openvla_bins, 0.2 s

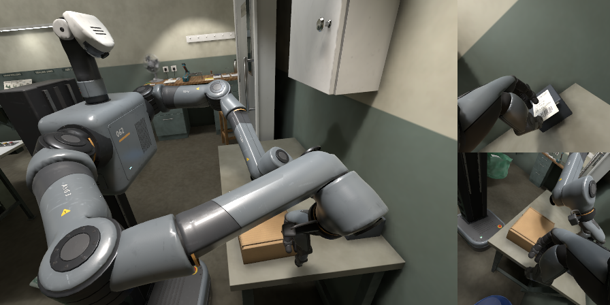R 149 223 467, 0 94 34, -11 -34 93, 20, tips 17 29 124, 25 65 125, 6 65 124, -14 65 121. L 309 143 652, 43 78 45, -90 42 13, 26, tips 17 -26 123, 26 -69 124, 6 -68 124, -13 -40 66. Base. Camera 589, -8 -88 -47

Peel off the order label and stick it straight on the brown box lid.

128 128 128 128 128 128 53 128 128 128 128 128 128 128 128 128 128 128 128 134 139 136 130 139 108 68 128 128 128 128 127 128 128 128 128 128 128 128 128 128 128
